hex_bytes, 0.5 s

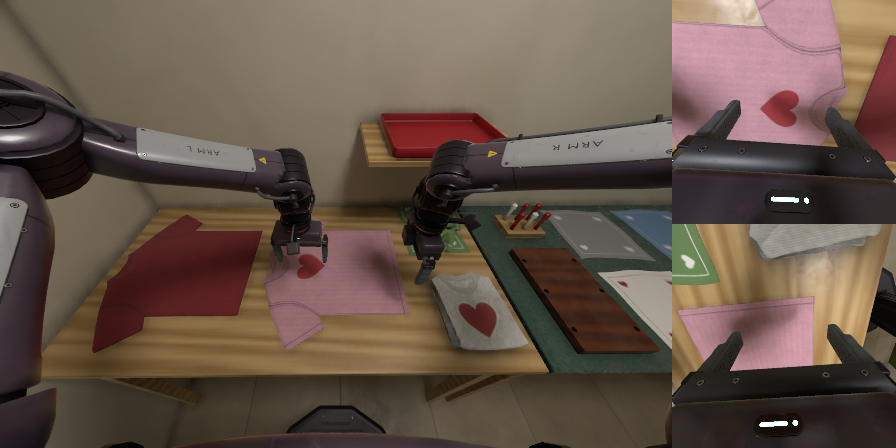R 200 475 340, 0 100 0, 0 0 -100, 110. L -92 499 366, 0 100 0, -100 0 2, 110. Base. Head 0 45. Camera 642, 0 71 70, 100 0 0

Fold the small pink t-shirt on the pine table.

7FD7F083C80080080030E81F9228238007FEB8A314800800800800800
